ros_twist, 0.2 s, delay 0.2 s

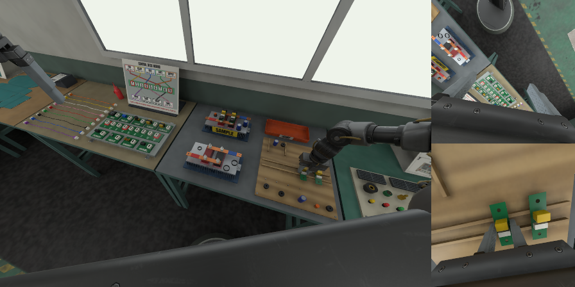R 410 -506 848, 0 0 -100, -43 -90 0, 29. L 400 320 1362, 0 0 -100, -22 98 0, 110. Base. Camera 124 -11 1532, 61 -8 -79, -14 -99 0

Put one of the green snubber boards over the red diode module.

right_twist: {linear: {x: 0.056, y: 0.189, z: 0.072}, angular: {x: 0.00, y: 0.00, z: 0.00}}
right_gripper: {position: 0.019}
left_twist: {linear: {x: 0.000, y: 0.000, z: 0.000}, angular: {x: 0.00, y: 0.00, z: 0.00}}
left_gripper: {position: 0.110}
cmd_vel: {linear: {x: 0.000, y: 0.000}, angular: {z: 0.00}}
